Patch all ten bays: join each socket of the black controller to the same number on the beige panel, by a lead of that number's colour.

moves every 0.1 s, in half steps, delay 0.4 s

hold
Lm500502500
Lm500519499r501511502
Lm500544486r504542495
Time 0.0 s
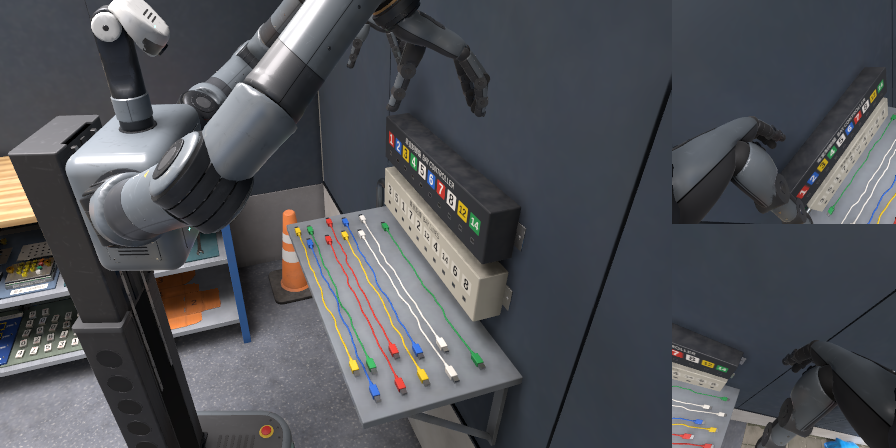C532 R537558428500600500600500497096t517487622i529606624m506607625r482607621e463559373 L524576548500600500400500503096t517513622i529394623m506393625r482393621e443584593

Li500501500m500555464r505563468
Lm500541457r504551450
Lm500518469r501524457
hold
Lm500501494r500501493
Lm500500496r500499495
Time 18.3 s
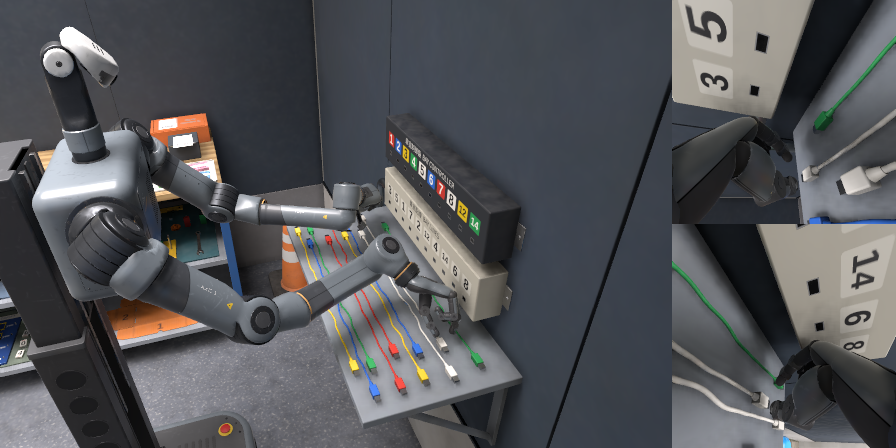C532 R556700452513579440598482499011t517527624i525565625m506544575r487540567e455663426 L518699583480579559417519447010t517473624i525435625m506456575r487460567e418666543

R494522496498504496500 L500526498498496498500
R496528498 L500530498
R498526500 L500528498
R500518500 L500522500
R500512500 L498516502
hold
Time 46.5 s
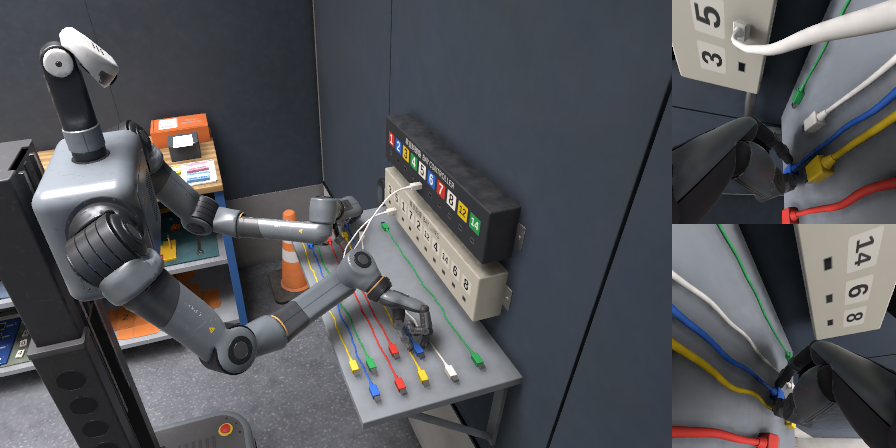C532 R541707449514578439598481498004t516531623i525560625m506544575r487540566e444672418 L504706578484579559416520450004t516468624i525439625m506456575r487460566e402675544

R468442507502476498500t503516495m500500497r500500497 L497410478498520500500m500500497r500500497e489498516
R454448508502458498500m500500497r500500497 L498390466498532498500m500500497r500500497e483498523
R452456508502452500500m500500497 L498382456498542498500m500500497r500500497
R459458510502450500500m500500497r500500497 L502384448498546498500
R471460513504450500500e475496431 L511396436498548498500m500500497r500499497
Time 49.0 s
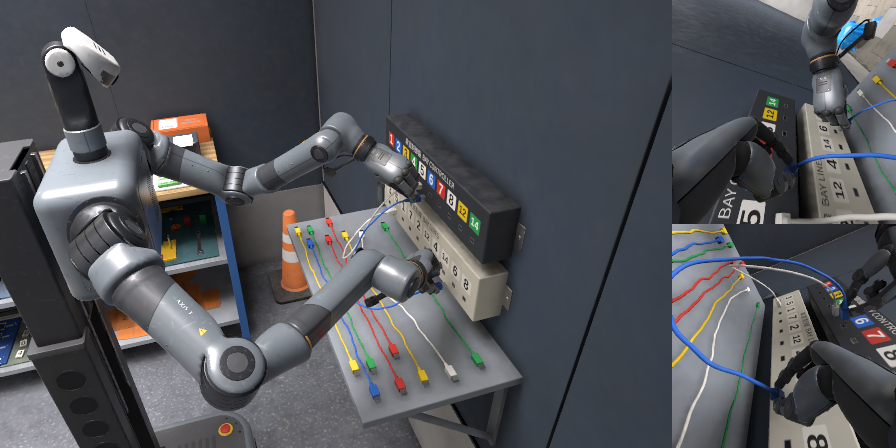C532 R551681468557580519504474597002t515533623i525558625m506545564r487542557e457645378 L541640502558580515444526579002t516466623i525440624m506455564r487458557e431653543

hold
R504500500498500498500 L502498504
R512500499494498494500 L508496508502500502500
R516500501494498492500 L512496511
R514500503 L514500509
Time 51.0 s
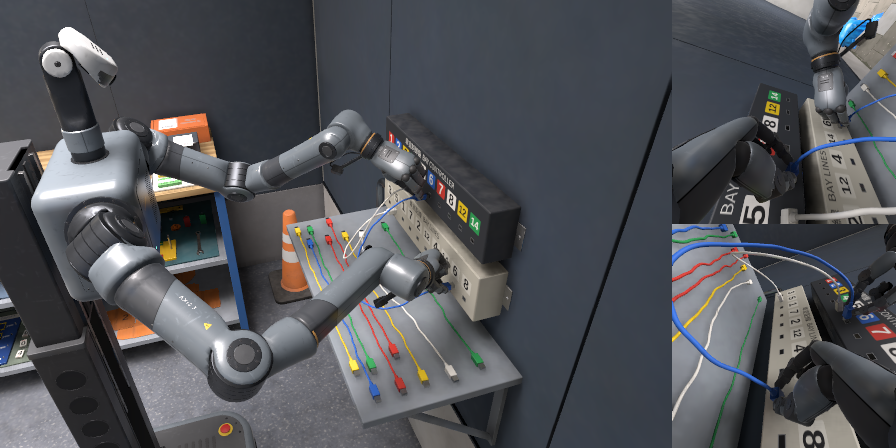C532 R556681469560578517502477597002t515533623i524558625m506545564r487542557e460644382 L545639504558580516444525579002t517466623i525440624m506455564r486457557e433650543

hold
hold
hold
hold
hold
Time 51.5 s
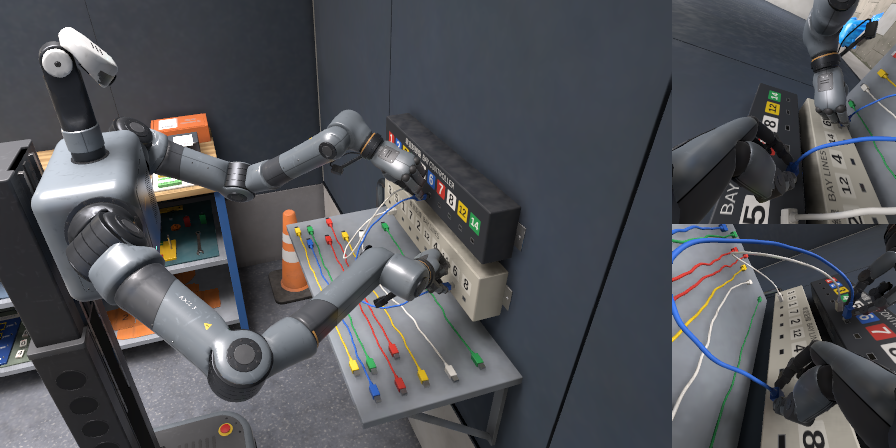C532 R556681469560578517502477597002t515533623i524558625m506545564r487542557e460644382 L545639504558580516444525579002t517466623i525440624m506455564r486457557e433650543

hold
L508504504
L510506504
hold
L508506506
Lt501487496
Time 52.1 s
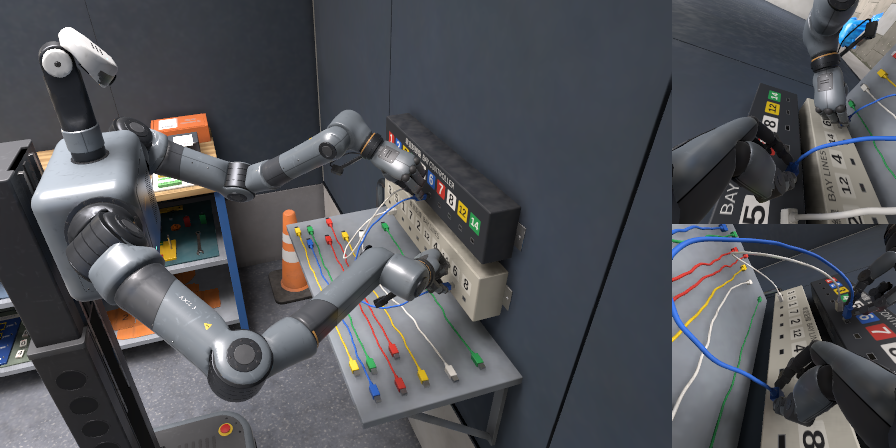C532 R556681469560578517502477597002t515533623i524558625m506545564r487542557e460644382 L545639504558580516444525579002t517466623i525440624m506455564r486457557e433650543

hold
L506506506
L498504504
L490502502
L488502497
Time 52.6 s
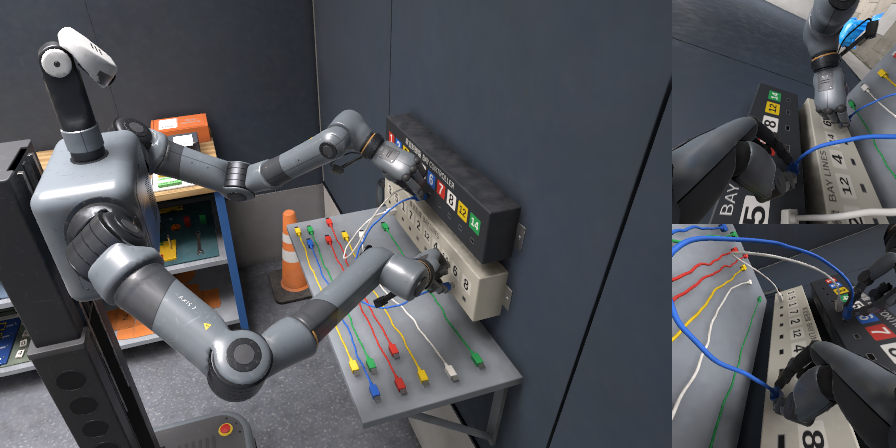C532 R556681469560578517502477597002t515533623i524558625m506545564r487542557e460644382 L545639504558580516444525579002t518467623i525441624m506455564r486457557e434649543

L490500496
L494500498
hold
hold
hold
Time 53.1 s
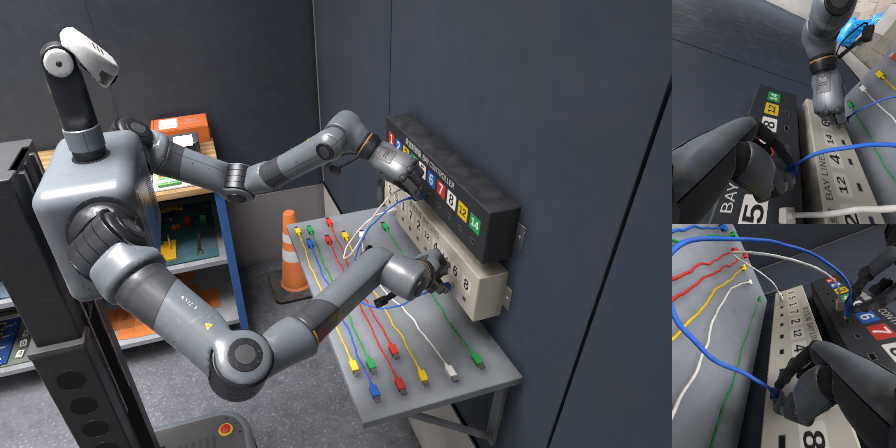C532 R556681469560578517502477597002t515533623i524558625m506545564r487542557e460644382 L543640504558580516443525579002t516466623i525441624m506455564r486457557e433651543

hold
L506502502498512498500
L510502506496522496500
L510502508496518498500
L508502504
L504500504
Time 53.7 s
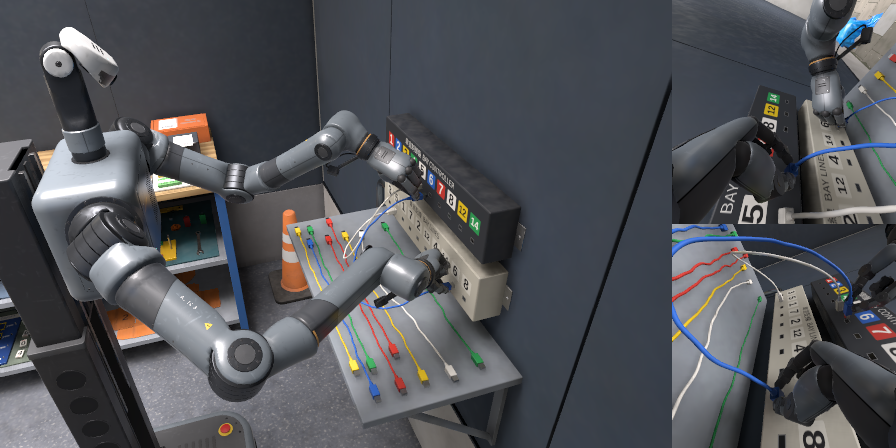C532 R556681469560578517502477597002t515533623i524558625m506545564r487542557e460644382 L543640504558580516443525579002t516466623i525441624m506455564r486457557e432651543

L502500504
L502500498
L504500492
L506500496
L504502502
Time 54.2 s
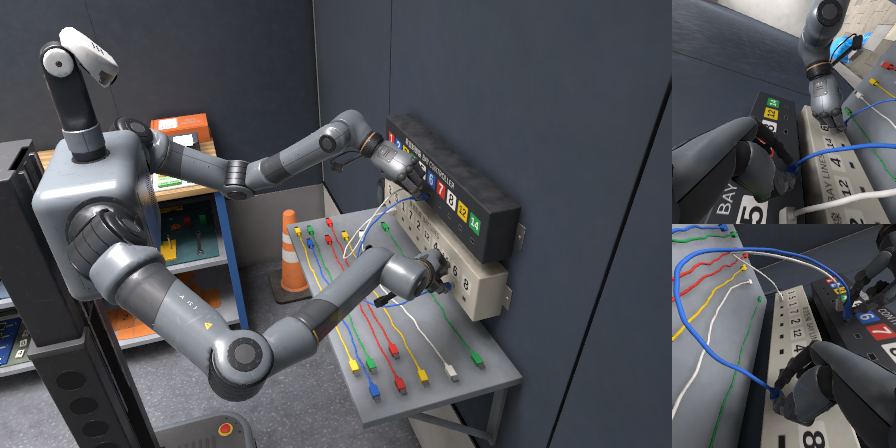C532 R556681469560578517502477597002t515533623i524558625m506545564r487542557e460644382 L545640504561579508453528584002t516466623i525441624m506455564r486457557e432650545

hold
hold
hold
L504502502
hold
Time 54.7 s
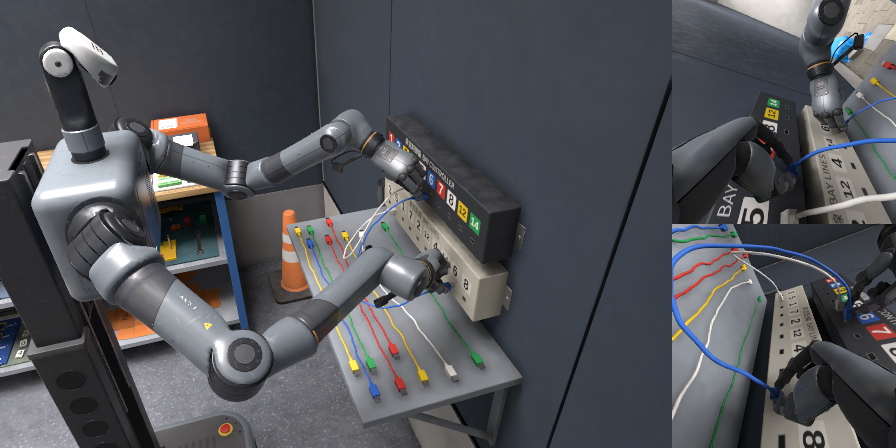C532 R556681469560578517502477597002t515533623i524558625m506545564r487542557e460644382 L545640504561579508453527584002t516466623i525441624m506455564r486457557e433649545

R506502502t504521493i498480491r500501500 L506502502t504482494i498518493
R510504504t504522492i498479490 L512504505t504481493i498519492
R514504505 L516504507t504480493
R516506505t505522492 L518504507t505480493
R518504505 L518506507
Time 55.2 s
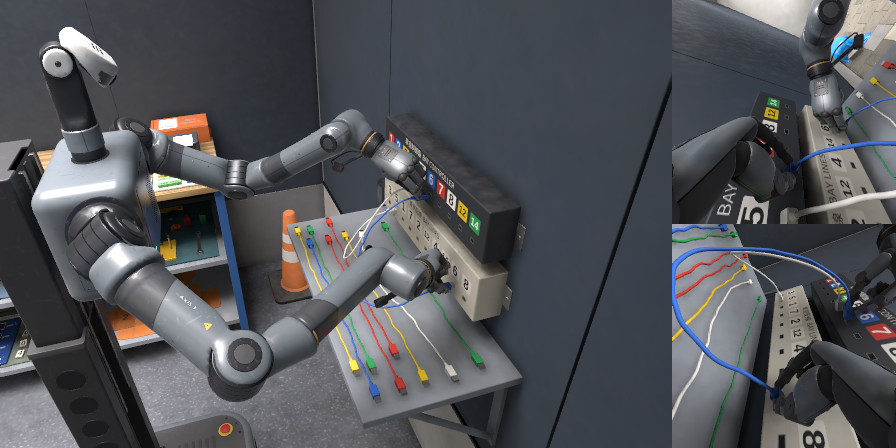C532 R556681469560578517502477597002t515533623i524558625m506545564r487542557e460644382 L545640504561579508453528584002t516466623i525441624m506455564r486457557e433649545

R520506505 L520508507
R520508505
L520510507
hold
hold
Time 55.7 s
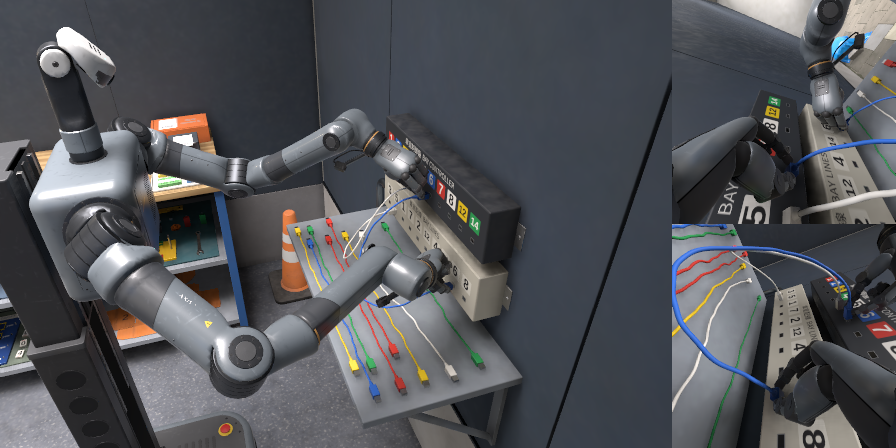C532 R558681469560578517502477597002t514533623i524557624m506545564r486543557e461644384 L547639505561579508453528584002t516466623i525441624m506455564r486457557e434648545

R510506502t504518494i499485494 L512508505t502485495i499515494
R504504502t501506498i499495498 L506506502t501495499i500505499
R500502500t500499500i500501500 L500506502t500501500i500499500
R494502498500500502500t500499500i500501500 L494504500500498500500t500501500i500499500
R486504497497502512500t500499500i500502500 L488506495500494510500t500502500i500499500
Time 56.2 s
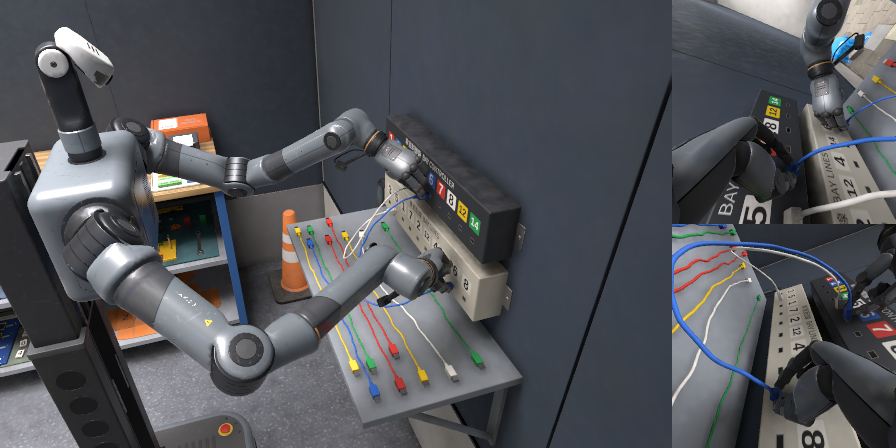C532 R558681469560578517502477597002t514533623i524557624m506545564r486543557e461644385 L547639505561579508453528584002t517466623i525441624m506455564r486457557e434647545

R480506495493502520500t500498500i500502500 L484508493501490520500t500502500i500498500
R482504495495500520500t501495500i500506500m500500502r500499501 L486504491501490520500t501504500i501497500
R488502495497500514500t502495500i500506500m500499505r500499505 L490502494501492514500
R494502498t502497500m500498507r500498506 Lt500503500i500497500m500501505r500502504
R498502500498500502500i500503500m500499507r500498507 Lm500500506r500501505
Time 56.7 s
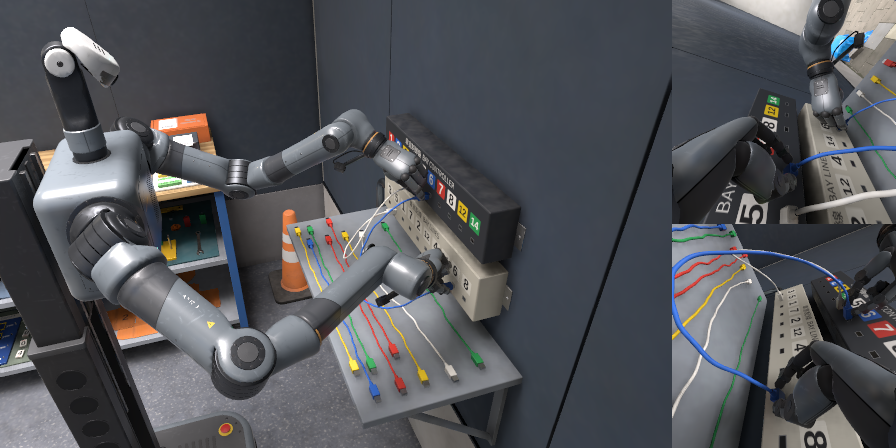C532 R557682469557580516503478597006t514530623i525559625m506545564r486543557e460644383 L546640505558581509451526583005t516469623i525439625m506455564r486457557e434648545

Rt501500500m500500506 Li500498500m500500506r500501505
Rr500500503 L498500500t500501500m500500506r500501505
L498500500r500501505
Rr500500501 Lm500501504r500501504
Rt501503500i500499500 Lt500498500i500502500
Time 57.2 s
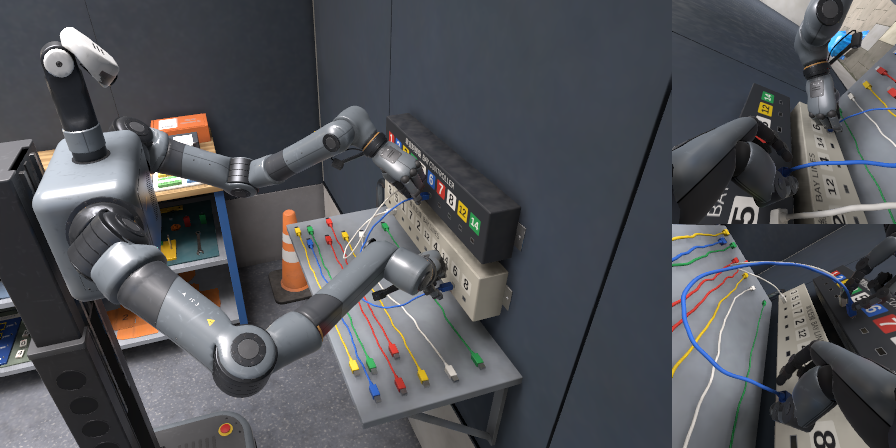C532 R553683468549586513506482598013t516525623i525566625m506543571r487541563e461642383 L543642503548587513444520580011t517473623i525435625m506456568r487458560e435646543

R500498502t501505500i500496500 Lt500496500i500504500m500500501
R498498502 L500498500
Rt500504500i500496500 Lt500497500i500504500
Rt500504500i500496500 Lt500497500i500504500
Rt500504500i500496500 Lt500497500i500504500
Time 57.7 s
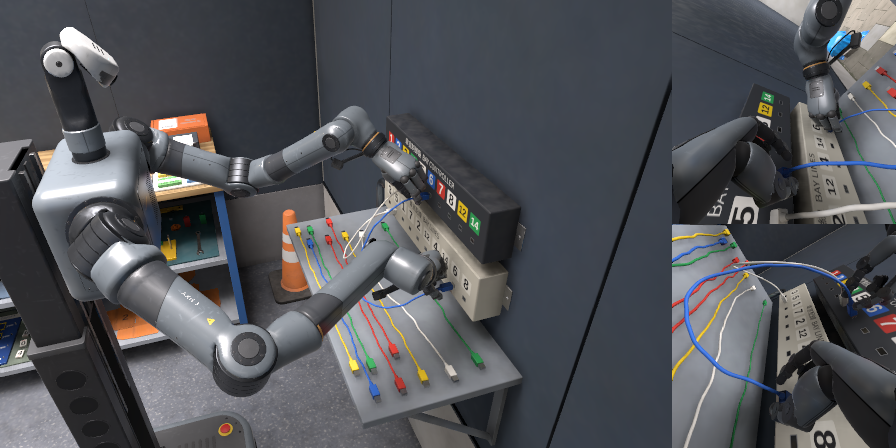C532 R553683468549586513506482598013t516526623i525567625m506544574r487540566e461642383 L543642503549586513444520580011t517473623i525434625m506456575r487460566e435647543

Rt500504500i500496500 Lt500497500i500504500
R504498502t500504500i500496500 L502498500t500497500i500504500
R508496502t500504500i500496500 L506496502t500497500i500504500
R514498505t500504500i500496500 L514498505t500497500i500505500
R520500505t500499500i500495500 L520500507t500496500i500505500
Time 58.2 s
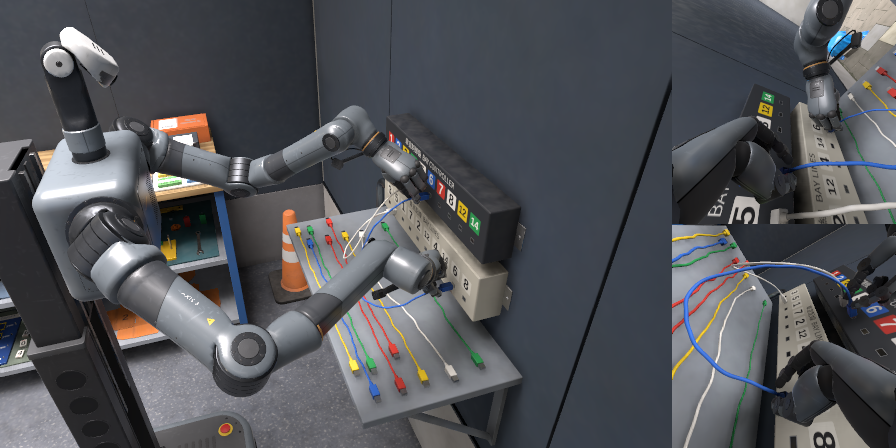C532 R553683468549586513506482598003t517533624i525560625m506544574r487540566e461642383 L543641503549586513444520580003t517468623i525440625m506456575r487460567e435646543

R524502507t500503499i500498499 L524502509t499500500
R530504507t500510497i500495498m500500498r500500499 L530504511t500494498i500504498m500500499r500500499
R534506506t500517494i499493496m500500497r500500497 L533508514t501488496i500507496m500500497r500500497
R534508506i499491496m500500497 L533510516t501484495i499510495
R532508507t501515495i499490496m500500497r500500497 L529508517i499509496m500500497r500500497
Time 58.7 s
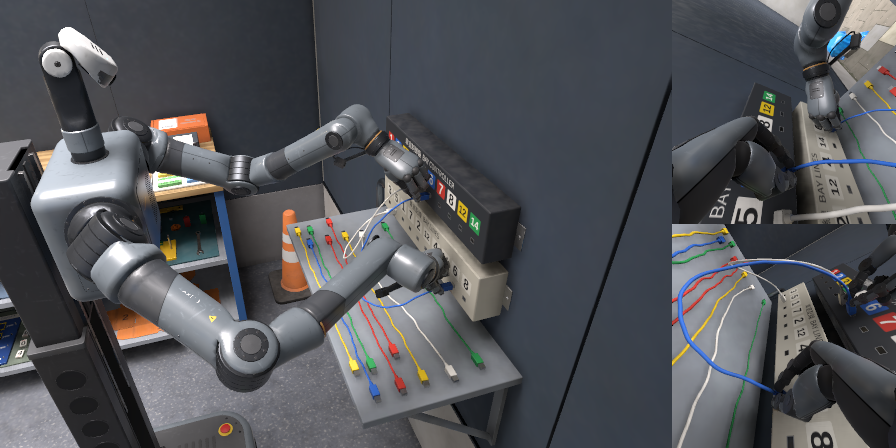C532 R555682469548587513506482598000t518535624i524555625m506544574r487540566e463642385 L545641503548587513444520580000t517466624i524447625m506456575r487460567e437645543

Rm500500497r500500497 L529510517m500500497r500500497
R534510508i499491496m500500497r500500497 L529514517m500500497r500500497
R534512506
Rm500500497r500500497 Lm500500497r500500497
R530510505 L527512517
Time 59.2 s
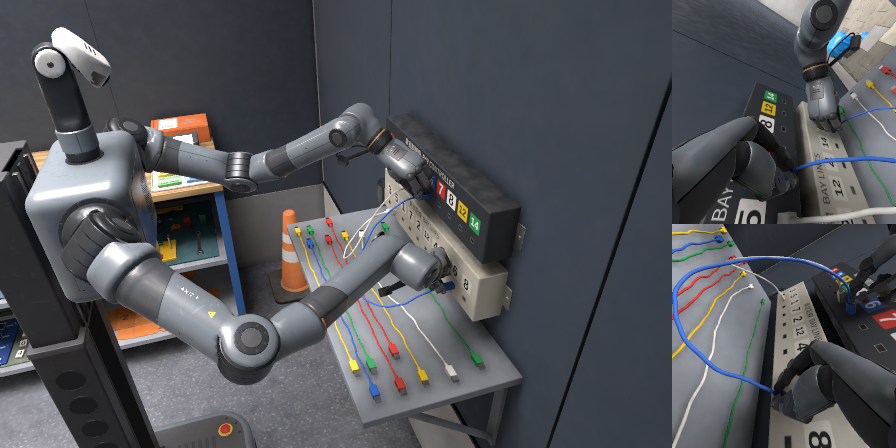C532 R556682469548587513506482598000t518535624i524553624m506544571r487540563e464641388 L546640503548587512444519581000t518467624i524450623m506456572r487460564e438642542

R512506501 L509508512
R494502496m500500497r500501498 L492506506m500500497r500499498
R490502498 L490506504
R492502498 L494504502
Rm500501499r500502499 L496502502i499512495m500499498r500499499
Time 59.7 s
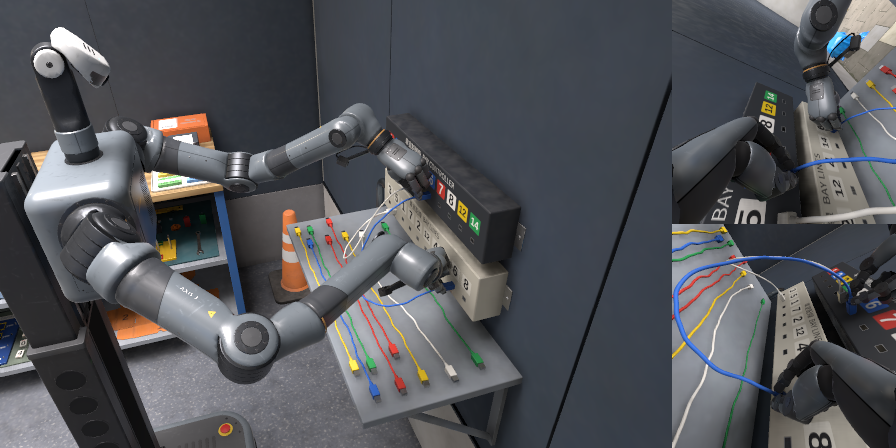C532 R556682469548587513505482598000t518534624i524552623m506544566r487540559e465642388 L546640503549587512444520581000t518467624i524450624m506456567r487460559e438643542

Lt501495499i499507497m500499500
R498500500t503512496 L500504502t501498500i499506498m500500501r500499501
Rt503507498i500496498m500500503r500499502 Lt501501500i500501499m500501504r500500503
Rt502497500i501505500m500500506r500497506 Lt501507501i500494500m500501507r500502506
Rt502491501i501511501m500499510r500500507 Lt501511501i501489500m500500509r500502507
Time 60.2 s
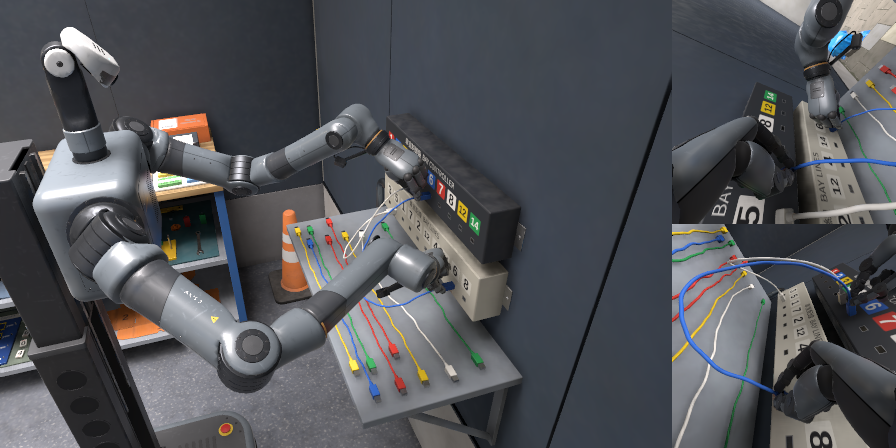C532 R555682469549586513506482598000t515537623i524553624m506544563r487542557e463642384 L545640504549586513444520580000t516461622i524447625m506456564r487458557e436645543

Rt501489501i501511501m500499508r500499508 Lt501510501i501489501r500501507
Rm500500505 Lm500500504
R500500502t500497500m500500502 L498500502
hold
R496498500i500499500m500500501 L494498500
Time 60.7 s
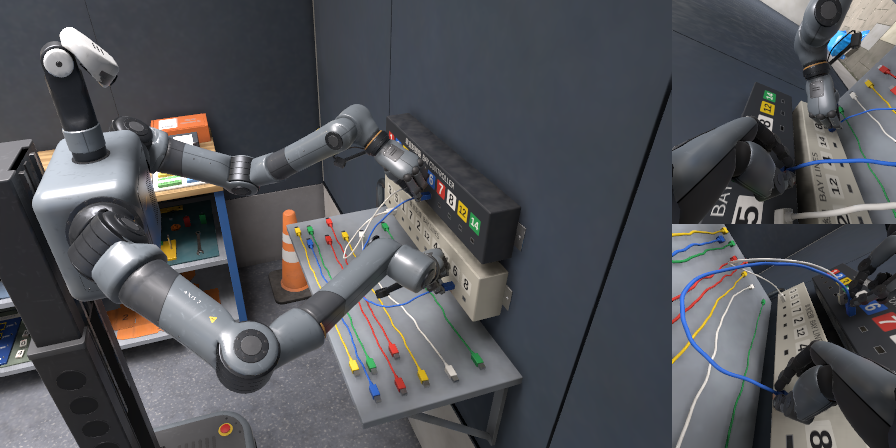C532 R555682468549586513506482598000t517535623i525558624m506544569r487541561e462642384 L545641504549587513444520580001t516467623i525442624m506456571r487460562e436645543

R474494493502500496500i500499500 L472492491502500494500
R447490485502502492500 L445488483505500484500
R417488476503508486500 L413490480509494472500
R397490473503516482500 L393496485512486465500
R401494479503528484500 L399514519509474472500e411582510
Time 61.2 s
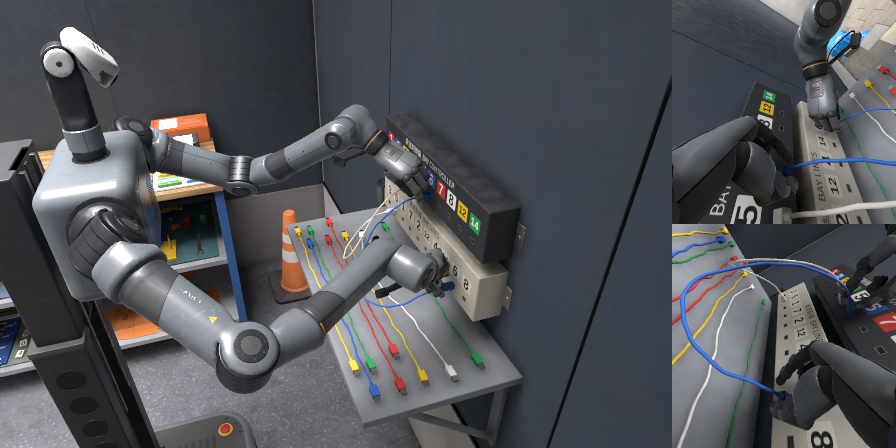C532 R555682468549586513506482598011t517528624i525566625m506544575r487540567e462642384 L544641504549587513444520580010t517473624i525435625m506456575r487460567e436646543

R423496484500540490500 L421534558505464486500e416568504
R441500487500546496500 L446548586500456498500
R447502487498548500500 L460554594498452504500
R445502485498548502500 L461552596498452506500
R443502483498548502500 L459550596498450506500
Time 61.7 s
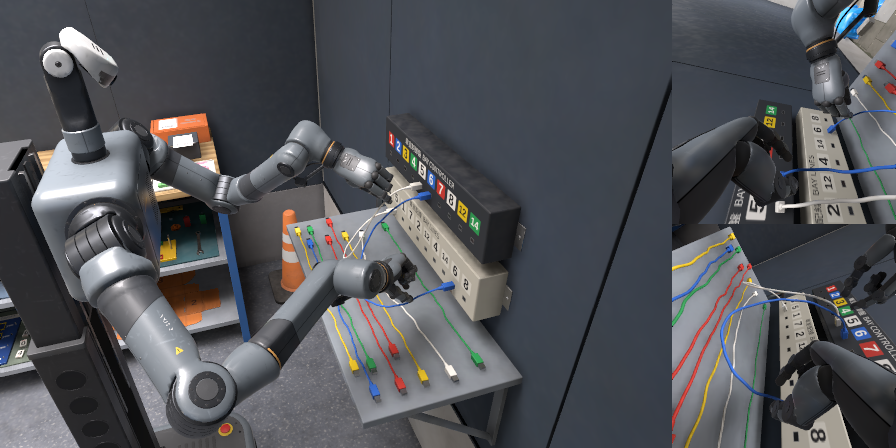C532 R534680463560580509515478596011t517527624i525565625m506544575r487540567e444650369 L523640503565572525441527576010t517473624i525435625m506456575r487460567e419664547

R445506479498548502500 L459550596498450506500
R449512478498548502500 L461550596496450506500
R459522474498548502500 L463552598498450506500
R469532471498548502500 L465552598498450506500
R488542467496548502500 L463552598498452506500
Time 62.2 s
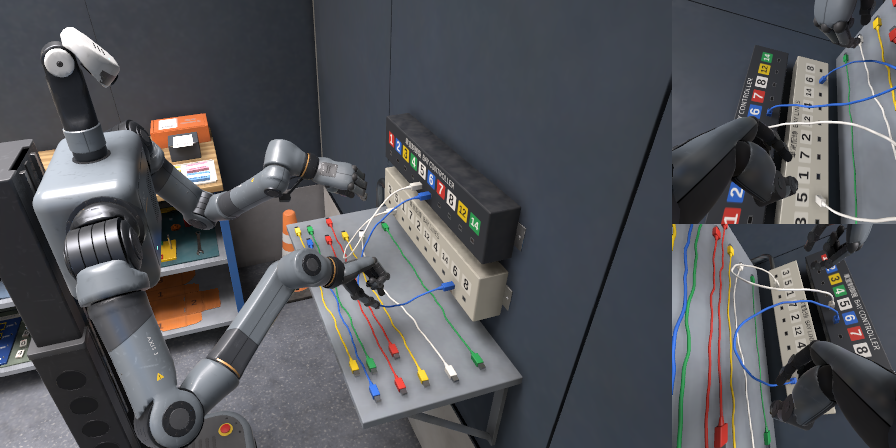C532 R518679458559579482554478582011t517527624i525565625m506544575r487540567e427669377 L509653528548573548414527544011t517473624i525435625m506456575r487460567e401674548

R507546468496548502500 L463552596498452506500
R525546475498548502500 L466558594498450506500
R539544484498548502500 L472566589498450504500
R552536496498546502500 L482582577498452504500
R560526509498544500500 L491594562500456504500
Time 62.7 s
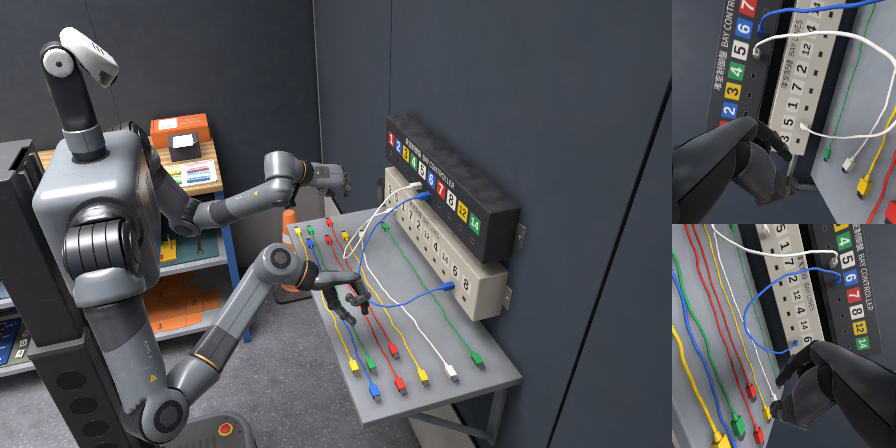C532 R508686449545579458584480551011t517527624i525565625m506544575r487540567e417678388 L498666554519577560403524501011t517473624i525435625m506456575r487460567e391678546

R559520517498538500500 L502588536500466504500
R553518516500528500500 L507574516500478502500
R539516512500516500500e543484532 L508550504500488500500
R524512505500508500500e532486507 L504530502500494500500
R510504500 L502512500
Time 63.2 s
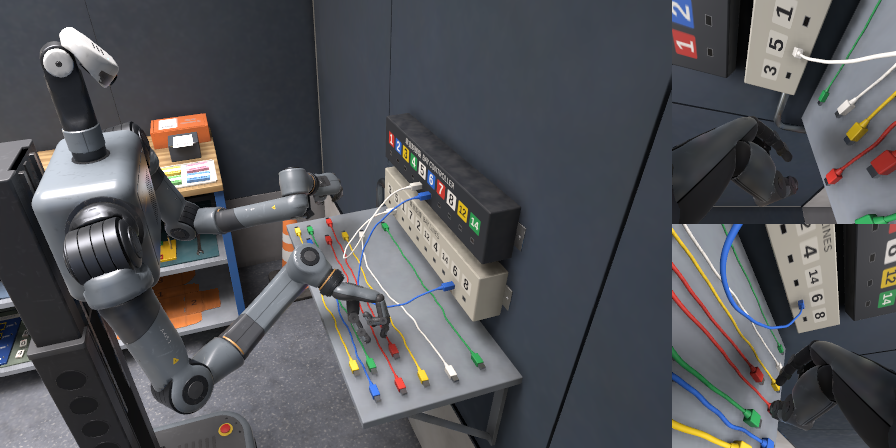C532 R518696446521579442598481511011t517527624i525565625m506544575r487540567e426680406 L490687576488579560411519458011t517473624i525435625m506456575r487460567e390680544

hold
R500500500 L500498498500500500500
R500500500
R500502500 L500502500
R500512502500498500500 L500512500
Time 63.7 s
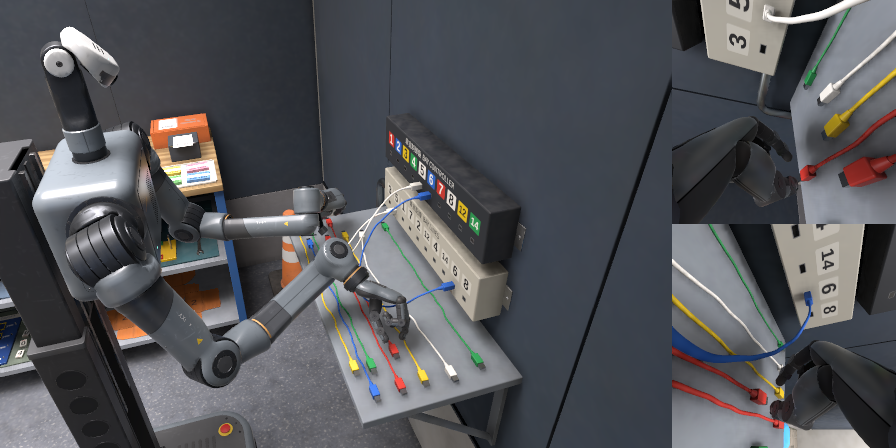C532 R527700448512578439598481495011t517527624i525565625m506544575r487540567e436677415 L491699579480579558417518447011t517473624i525435625m506456575r487460567e393679541

R500522504500496500500 L498522500502500498500
R500528502 L498526500
R500526500 L498526500
R500520500 L500520498e498498506
R500514500 L500514500
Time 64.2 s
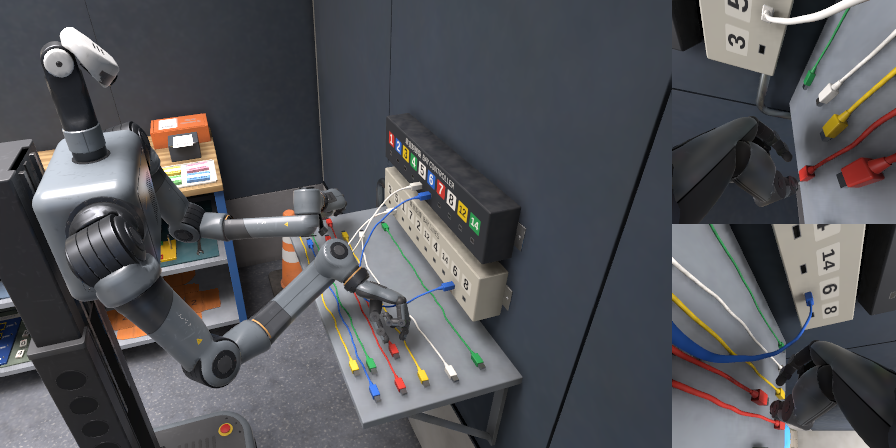C532 R527701449513578439598481496011t517527624i525565625m506544575r487540567e436677415 L491700579480579558417518447011t517473624i525435625m506456575r487460567e393679541

hold
hold
hold
hold
Rt500505500i500496500 L500500500t500495500i499506500
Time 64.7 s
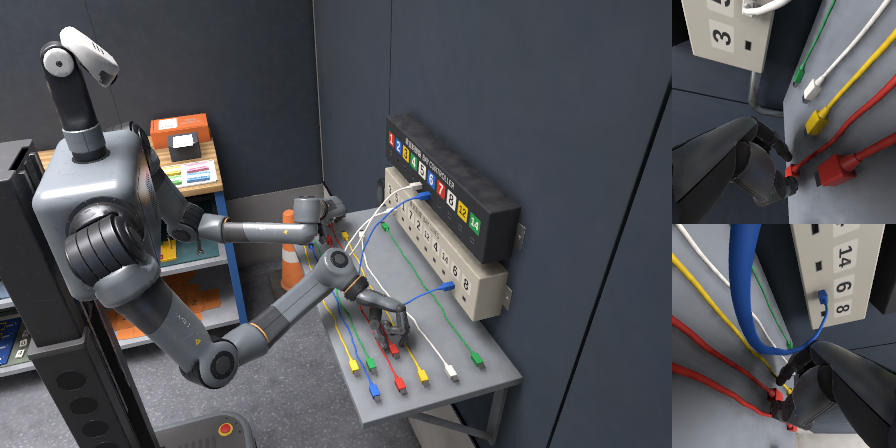C532 R527707449513578439598481497011t517527624i525565625m506544575r487540567e435677414 L491706578481579559417519447011t517473624i525435625m506456575r487460567e391679542

R500500502
Rt500505500i500496500 Lt500495500i499507500
Rt500505500i500495500 Lt500495500i499507499
Rt500502499i500498499 L498500500t500495499i499506498m500500499r500500499
Rt501507497i500493497m500500498r500500499 Lt501490496i499511495m500500497r500500497
Rt502513496i499488495m500500497r500500497 Lt502485494i499515493
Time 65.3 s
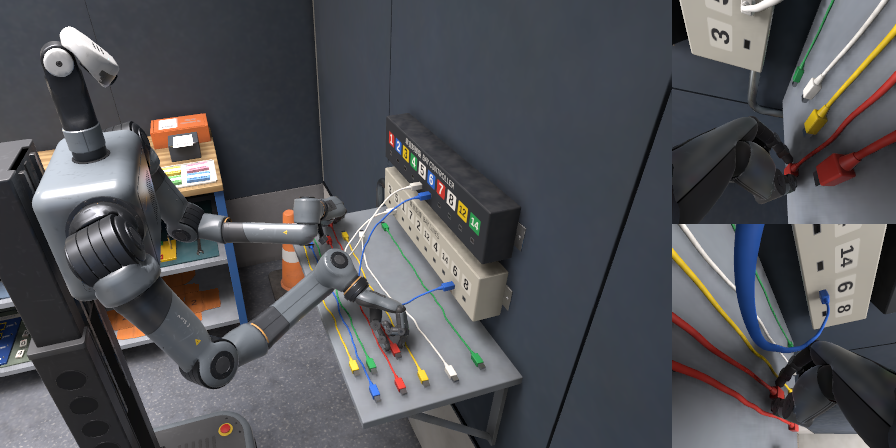C532 R527707449513578440598481498005t517531624i525562625m506544575r487540567e434678414 L491706579481579559417519447005t517469624i525439626m506456575r487460567e391679542

Rt502514495i499486495m500500497 L500500500t503485495i499514494m500500497r500500497
Rm500500497r500500497 Li499514495m500500497r500500497
Rm500500497r500500497 Lm500500497r500500497
Rt503512496m500500497r500500497 Lm500500497r500500497
Rm500500497r500500497
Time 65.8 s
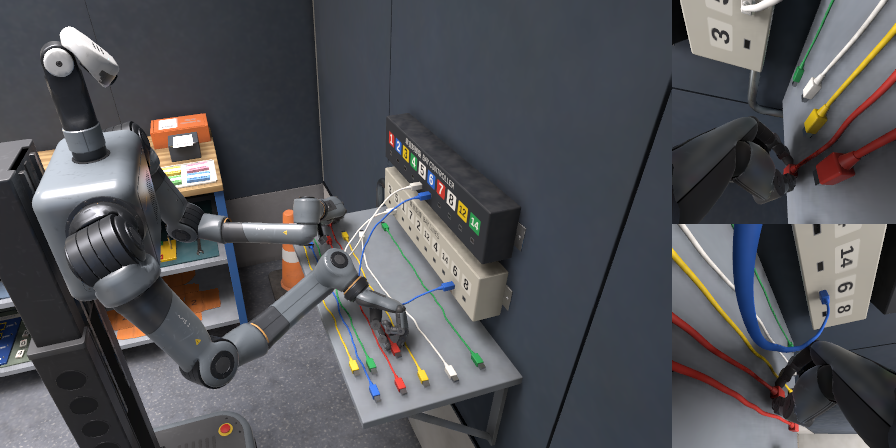C532 R527707449513578440598481498002t516534623i525560624m506544573r487540565e434678415 L491706579481579559417519447002t515468623i524442625m506456572r487460564e391680542

Li499515494m500500497r500499497
Rm500500497r500501497
R496484500500498500500 L498484496500502500500m500500497r500499498
R488458501500496500500m500500497r500501498 L498458492500504500500
R472434503500484498500 L497438476498516500500m500499498r500499499
R450418500500468498500 L498432454498532498500
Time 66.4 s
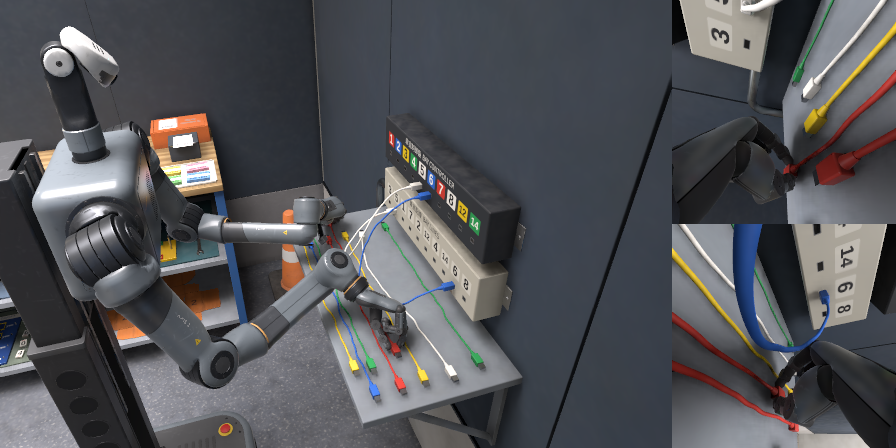C532 R527707449513578439598481498002t516534622i525560624m506544568r487540560e434678415 L491706579481579559417519447002t515467623i524442625m506456567r487459559e391680542

R436414499502456500500m500501499r500501499e459508430 L503442434498544498500
R434418501502452500500e461502428 L511460426498548498500
R449424514502450500500e475496441 L520474425498548498500
R473424531502450500500 L521482429496550498500
R494422544502450500500 L523484429496550498500t505485496
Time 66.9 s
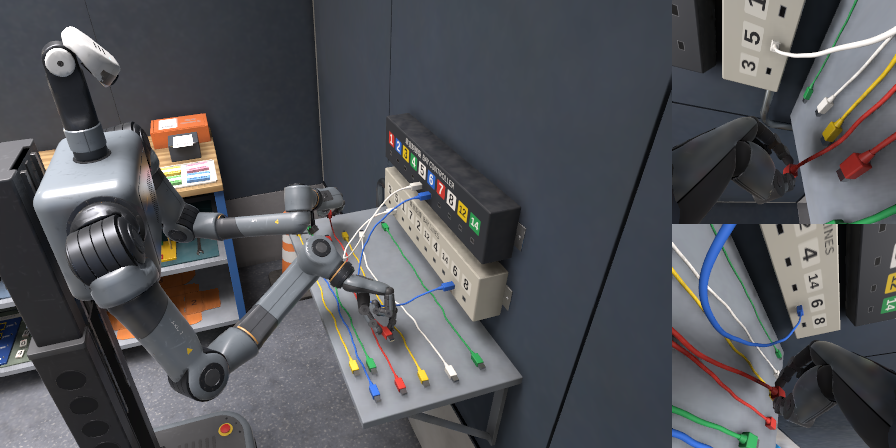C532 R520692450524579443597481514002t516534622i525560624m506544564r487542557e430679409 L491693572492579560409520462002t515467623i524442625m506455564r486458557e388680542

R508426550504450500500 L521484429496550498500
R517430555504450500500 L521482429496548498500e499490530
R525432555504450498500 L523482429498550498500
R529436557504448498500 L525484431498550498500
R531436558504448500500t504512497 L529484433496550498500
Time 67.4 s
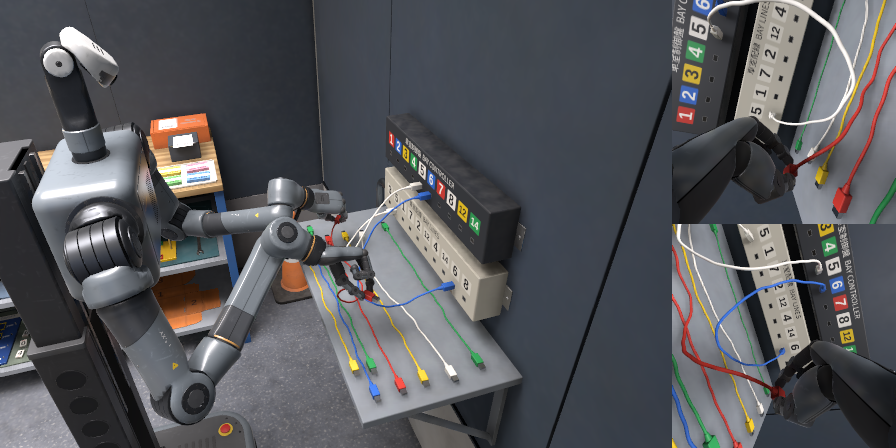C532 R512671457547580462580480557002t516534622i525560624m506545564r486543556e427678395 L498687551521580556402521507002t516467623i524442625m506455564r486457557e382680545

R533438556504450500500 L539484438496550498500
R539442556504450500500 L551484446496550498500
R554448555504450500500 L566488463496548500500
R570454553504450500500 L583492482496548500500
R578468548504460500500 L588494500496540498500
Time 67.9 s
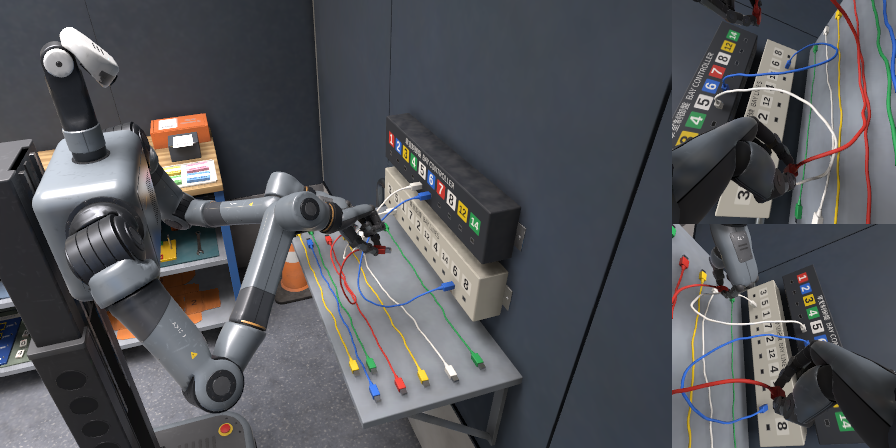C532 R520653474559580490545478587002t516534623i525560624m506545564r486543556e441671396 L505682531546580539416524550002t516467623i525442625m506455564r486457557e384677554

R576482536504476500500 L583496514496524498500
R561494523502490500500 L563498517
R541500512 L541498514
R522502505 L522498507
R508502500 L508498504
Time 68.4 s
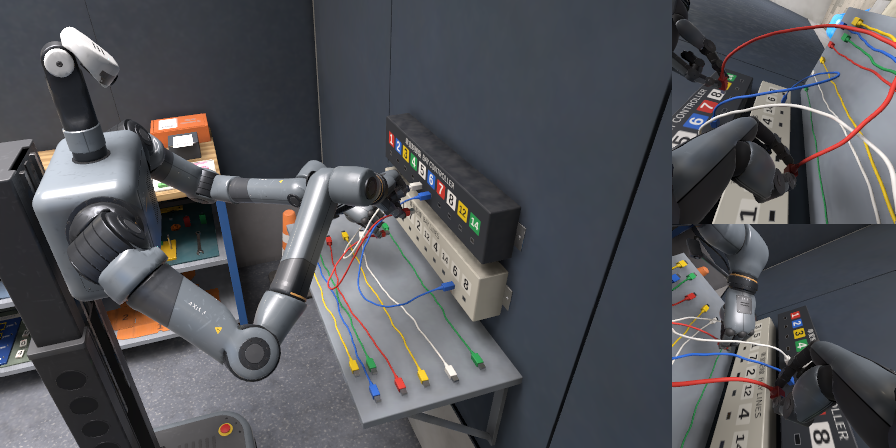C532 R536641489557580517506475597002t516534623i525560624m506545564r486543556e459656400 L525680524558580515443526578002t516467623i525442625m506455564r486457557e401664566

hold
L500500502
hold
L500500500500502500500
R500500500
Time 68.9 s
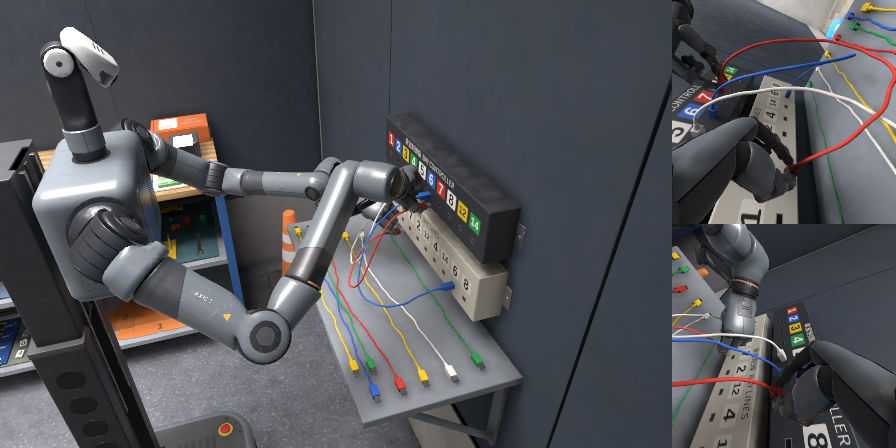C532 R544641492557580519503475597002t516534623i525560624m506545564r486543556e464651405 L533680526558580514445527579002t516467623i525442625m506455564r486457557e410658566

R508500500502502502500 L506500502502500498500
R522500503502504504500 L514500505506500496500
R526500503502504504500 L520500505508500496500
R520502505 L518500505
R514500503 L512500503
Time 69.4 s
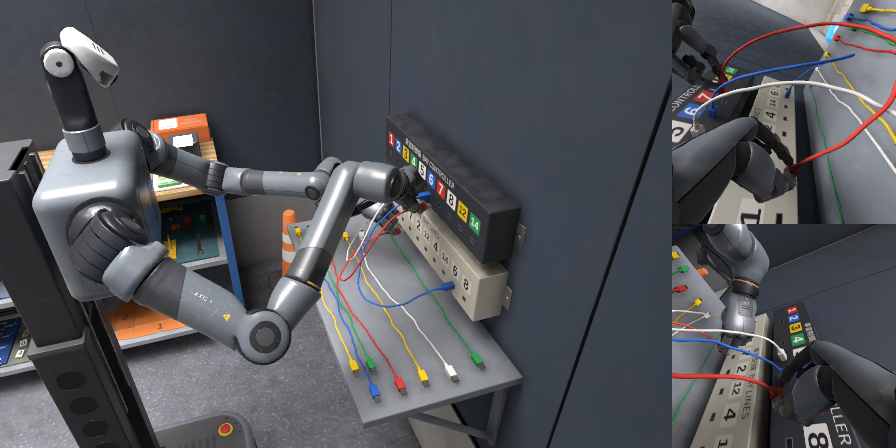C532 R544641492557580519504475597002t516534623i525560624m506545564r486543556e464652405 L533680526559580513446527580002t516467623i525442625m506455564r486457557e410658566

R508498502 L508498502
R506498498 L504498504
R504500494 L502500506
R504500498 L502500502
R502502508 L504500494
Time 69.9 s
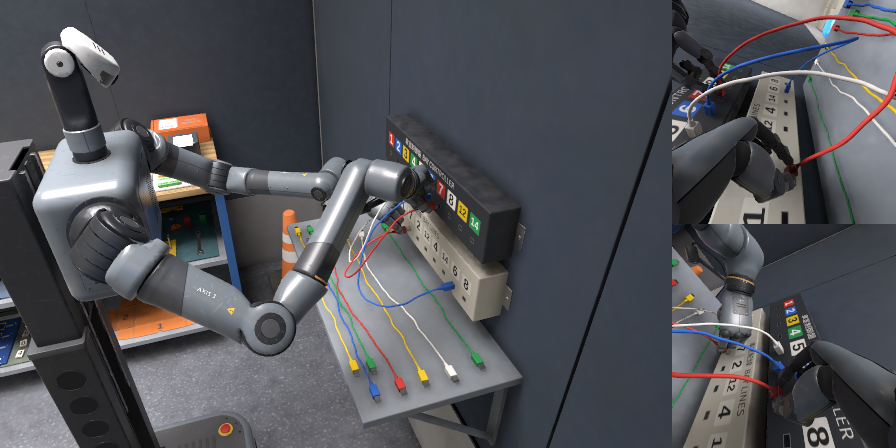C532 R549641493555581518506474596002t516534623i525560624m506545564r486543556e466649407 L538680527560578517446524581002t516467623i525442625m506455564r486457557e413657565

R502502510 L506502492
R504502502 L506502500
R506500496 L504502506
hold
hold
